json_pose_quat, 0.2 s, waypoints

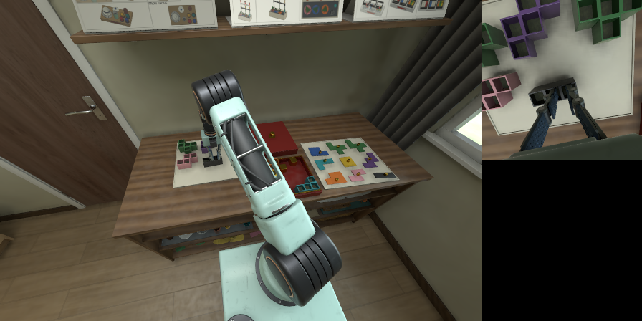R 601 154 59, 1 1 -100, 7 -100 -1, 22. Base. Camera -4 121 733, 63 -12 -77, -18 -98 0
{"arm": {"position": [0.601, 0.154, 0.059], "rotation": [0.004, -0.999, -0.037, -0.003], "gripper": 0.022}, "base": [0.000, 0.000, 0.000]}

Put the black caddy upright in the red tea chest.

{"arm": {"position": [0.601, 0.154, 0.057], "gripper": 0.000}}
